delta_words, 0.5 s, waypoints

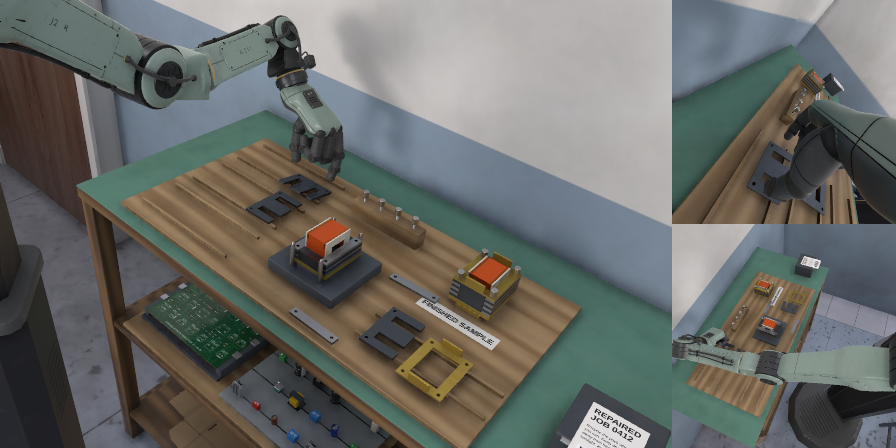R 12 676 1123, -7 99 -8, 76 0 -65, 51, tips 19 8 149, 19 104 150, 8 52 90, -13 48 79. Base. Camera 744, 5 59 80, 100 -9 0

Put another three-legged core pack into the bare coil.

R left 2 down 5 away 3 cw 1 close 1t500500500i500500500m500500500r500500500 B500500500
